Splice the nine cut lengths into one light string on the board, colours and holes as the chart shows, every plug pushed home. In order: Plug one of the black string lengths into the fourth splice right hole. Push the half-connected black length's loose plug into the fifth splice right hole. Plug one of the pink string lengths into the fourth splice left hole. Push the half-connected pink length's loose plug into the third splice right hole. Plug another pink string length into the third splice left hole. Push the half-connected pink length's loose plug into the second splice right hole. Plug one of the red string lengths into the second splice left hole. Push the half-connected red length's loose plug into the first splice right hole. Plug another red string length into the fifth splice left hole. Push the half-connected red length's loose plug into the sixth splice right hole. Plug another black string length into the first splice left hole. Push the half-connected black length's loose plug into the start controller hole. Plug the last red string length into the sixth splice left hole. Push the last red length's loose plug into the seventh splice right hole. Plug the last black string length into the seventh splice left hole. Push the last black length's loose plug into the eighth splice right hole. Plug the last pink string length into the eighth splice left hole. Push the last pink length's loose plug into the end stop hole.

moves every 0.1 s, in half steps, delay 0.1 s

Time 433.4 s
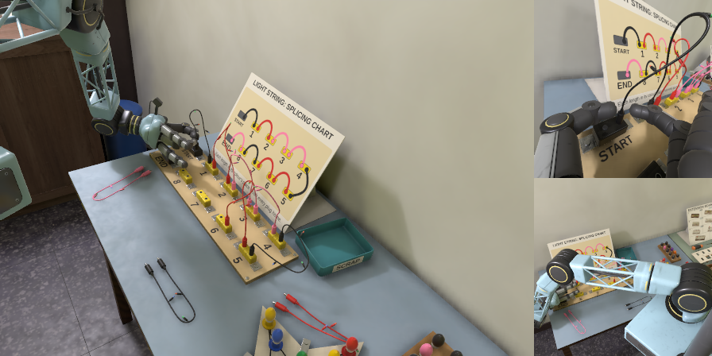C538 R455671509598517495498483401018t500478658i530625657m500520660r470624657e399558458

R496496499
R488492501
R480486500
R476478501
R474464502
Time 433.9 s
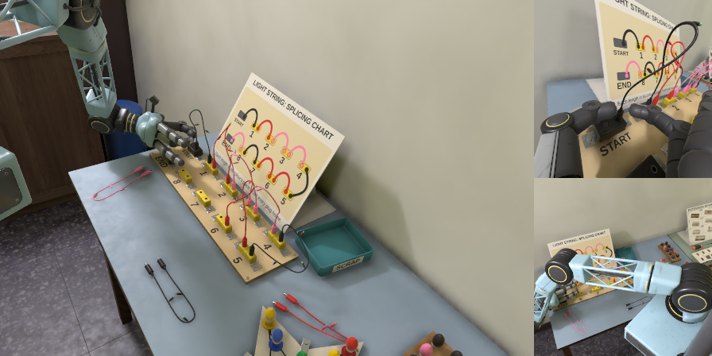C538 R452669509598517495498483401017t500478658i530625657m500519660r470625657e398556459

R475452499
R476442501e498448502
R480448500
R490472500
hold
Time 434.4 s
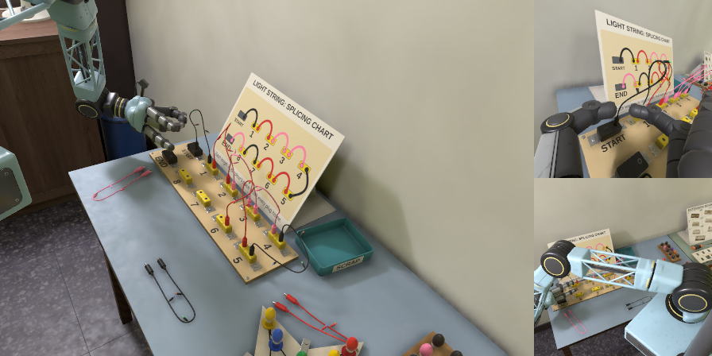C538 R445656510598517495498483401017t500478658i530625657m500519660r470625657e396544459

hold
R502500500
hold
hold
R502498498500502502500
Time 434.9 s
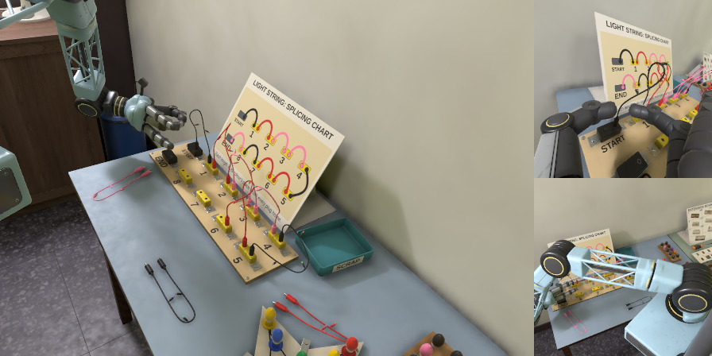C538 R445656510598517495498483401017t500478658i530625657m500519660r470625657e396543459

hold
R502496498502504502500
R501496496504506501500
R503494495505506503500e498486498
R503492493505506505500
